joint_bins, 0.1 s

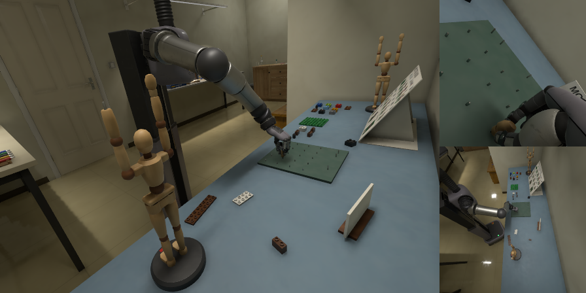R joints 74 38 60 95 -151 -65 119, 497 -153 759, 0 0 -100, 87 -50 0, 0, tips 12 29 105, 14 48 106, 6 36 58, -8 34 52. Torso joints 827. Base. Camera 432 -922 1143, -22 89 -40, 98 19 -12

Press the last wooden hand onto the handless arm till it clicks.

130 129 128 130 129 127 127 0 128 128 128 128 128 128 128 128 128 128 128 128 128 128 128 128
